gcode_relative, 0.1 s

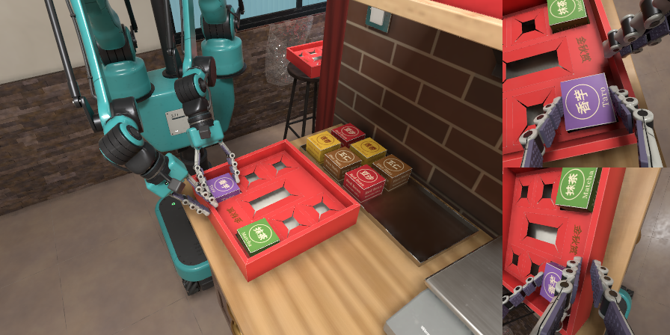R 606 -117 76, 15 53 -84, 5 -85 -52, 16. L 536 -52 63, 55 1 -84, 2 -100 0, 71. Camera 1160 -236 673, -69 30 -66, 44 89 -5

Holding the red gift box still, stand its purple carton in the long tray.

T1 G91 G1 X0.0 Y0.0 Z0.0 A0.0 B0.0 C0.0 S13.2
T2 G91 G1 X0.1 Y0.0 Z9.9 A0.0 B0.0 C0.0 S62.0
